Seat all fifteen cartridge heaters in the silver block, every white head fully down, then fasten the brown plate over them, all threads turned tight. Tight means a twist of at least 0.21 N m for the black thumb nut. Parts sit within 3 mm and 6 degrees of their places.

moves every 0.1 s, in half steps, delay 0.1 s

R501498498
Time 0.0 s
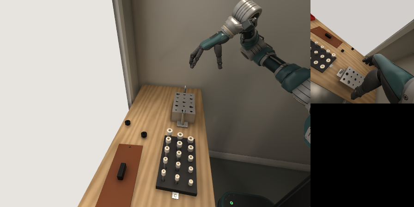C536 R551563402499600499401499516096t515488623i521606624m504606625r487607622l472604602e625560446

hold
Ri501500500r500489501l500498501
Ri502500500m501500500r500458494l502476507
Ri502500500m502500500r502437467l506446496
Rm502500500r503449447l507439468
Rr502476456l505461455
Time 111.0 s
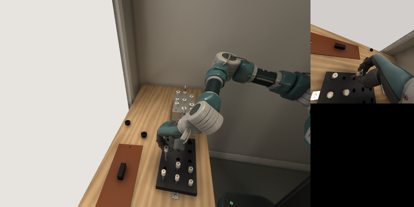C536 R506616342500600500421500562007t515535624i525559625m506555624r490542556l478541551e570561400

R526476599500508500500
R526478599500510500500
R526476599500510500500
R526476599502510499500
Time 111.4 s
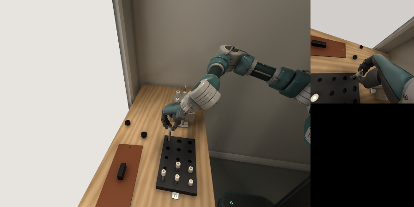C536 R511611361500600500425500566007t515535624i525559625m506555625r490543556l478541551e578559413

R526476599501510498500
R526476599501510498500
R526476599500510500500
R525478597500510500500
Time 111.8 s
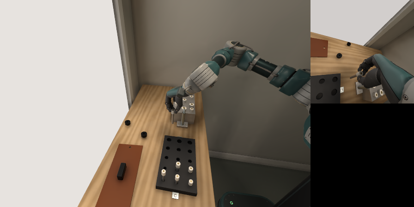C536 R517606386500600500430500572007t515535624i525559625m506555625r490543556l478541551e594559430

R526476599500510500500
R526476599502510499500
R526476599502510499500
R525476597500510500500
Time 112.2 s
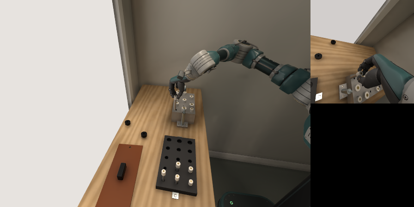C536 R522601408500600500436500577007t515535624i525559625m506555625r490543556l478541551e607560439

R526478599500510500500
R526482599502508499500
R524496593502508501500
R520512580501508502500
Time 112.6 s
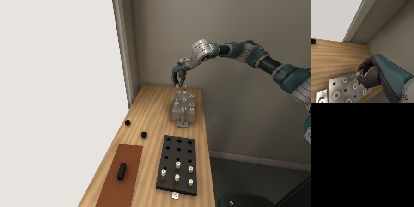C536 R527597428501600500441501580007t515535624i525559625m506555625r490543556l478541551e616562443

R515532554500508500500
R509544526
R504540507502502499500t500512496i497490496e509506504
R502526499
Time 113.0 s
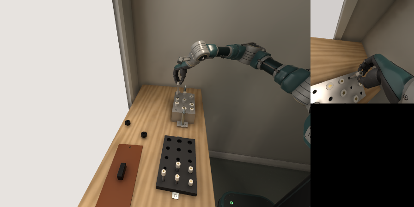C536 R530604441500600499445501583007t515535624i525559625m506555625r490543556l478541551e622566446

R501510496
hold
hold
hold
hold
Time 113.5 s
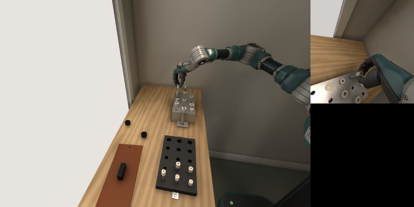C536 R530607441500600500445500583007t515535624i523559625m506555625r490543556l478541551e622566447

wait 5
R502504499
R502508499
R504510499
R503508497
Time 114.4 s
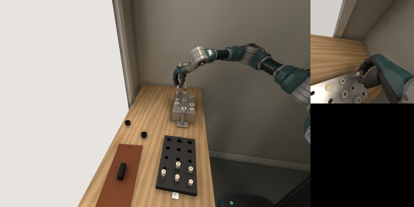C536 R530609441500600500445500583007t515535624i523559625m506555625r490543556l478541551e623567447

R501508498
R501510498
R503510497
R503510497
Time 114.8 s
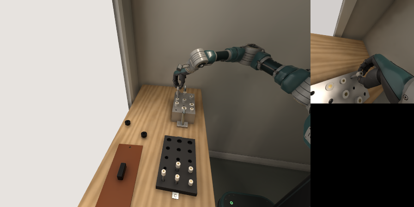C536 R530611441500600500445500583007t515534624i523559625m506555625r490543556l478541551e623568447

R503508495
R501508496
R501510498
R501510498
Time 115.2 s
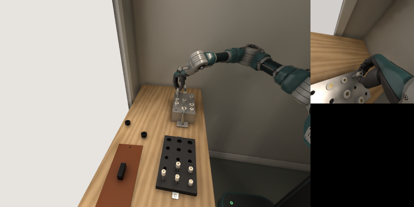C536 R530613441500600500445500583008t515534624i523559625m506555625r490543556l478541551e623568447

R503510497m501497499
R503508497
R501508498
R501510498
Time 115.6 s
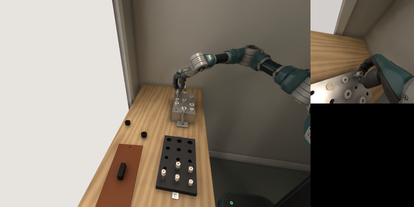C536 R530616441500600500445500584008t515534624i523559625m506555625r490543556l478541551e623569447

R501510496
R501508496
R501508498
R503510497
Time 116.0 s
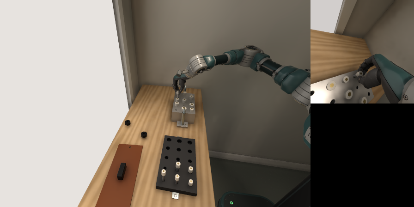C536 R530618441500600500445500584008t515534624i523559625m506555625r490543556l478541551e623569447

R503510497
R501510498
R501510496
R501508496
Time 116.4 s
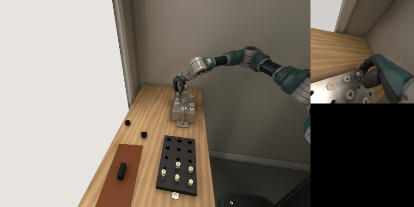C536 R530621441500600500445500584008t515534624i523559625m506555625r490543556l478541551e623570447

R501508496
R501510496
R501510496
R501510496
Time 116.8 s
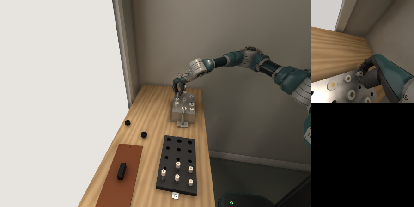C536 R530623441500600500445500584008t515534624i523559625m506556625r490543556l478541551e623571447

R501510496
R501510496
R501508496
R501494496
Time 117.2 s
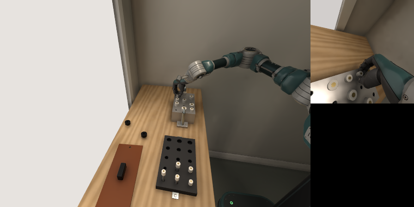C536 R530625441500600500445500584008t515534624i523559625m506556625r490543556l478541551e623571447

hold
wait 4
R501498496
R502500493
R502504493
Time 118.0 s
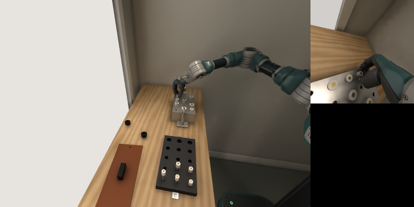C536 R530625441500600500445500584008t515535624i523559625m506556625r490543556l478541551e623572447

hold
hold
hold
Rt500506498i499494498m500498498
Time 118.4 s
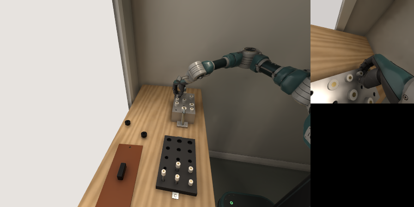C536 R530625441500600501445500584008t515535624i524560625m506556626r490543556l478541551e623572447

Rt500501500i500499500m500499500
R501496496t500499500i500501500m500501500
R501492496t500498500i500501500m500501500
R501482496t500498500i499502500m500502500
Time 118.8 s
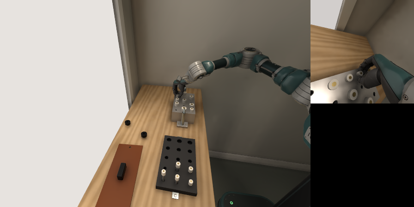C536 R530625441500600500445500584011t514534624i524562626m506557626r490543556l478541551e623572447

R500466494t500497500i499502500m500502500
R500444485500498500500t500492500i500508499m500511499r500498502l501499502
R498428471500494500500t501492500i500507500m500512499r500498506l501498505
R494434441500492500500m500509499r500500505
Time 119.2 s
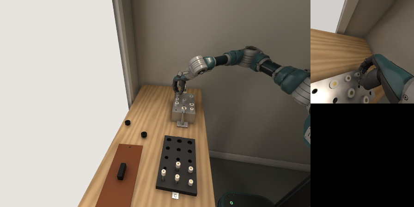C536 R530614438500600500443500582026t515527624i524568625m506568625r490541558l479540553e622569447

R490454413500490500500m500502500r500500503l500499506
R488476397500490500500r500500502
R488492391500492500500r500500502e450480477
R490504389500492500500r500500502l501500502
